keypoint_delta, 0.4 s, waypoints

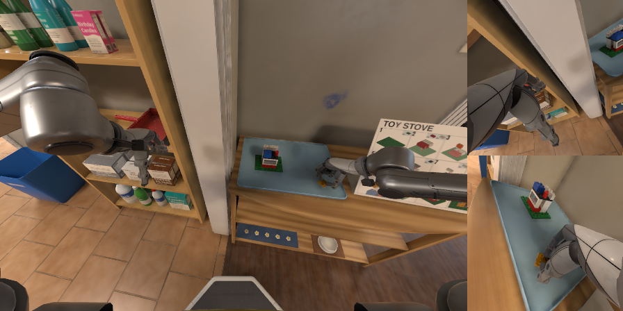R 372 533 374, -6 100 -4, -54 0 84, 5, tips 17 36 122, 19 66 124, 7 47 70, -11 45 62. L -225 334 297, 0 100 0, 0 0 -100, 104, tips 9 10 133, 25 -112 135, 6 -113 135, -11 -113 131. Base. Camera 564, 0 71 70, 100 0 0

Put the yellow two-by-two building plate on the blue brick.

R450464526503499503502499491t500503499i500497499m500501501r500501502 L500500500500500500500500500 B500500500
